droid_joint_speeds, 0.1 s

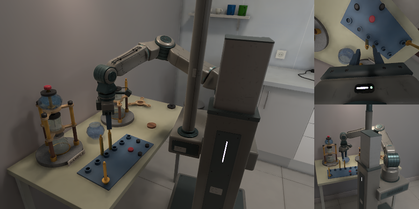R joints -68 68 80 98 -69 78 40, -155 483 141, 0 0 -100, -85 -53 0, 37. Torso joints 395. Base. Camera -848 70 622, 86 25 -44, 30 -95 4

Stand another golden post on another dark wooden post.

[0.00, 0.00, 0.00, 0.00, 0.00, 0.00, 0.00, 0.66, 0.000, 0.000, 0.000, 0.00]
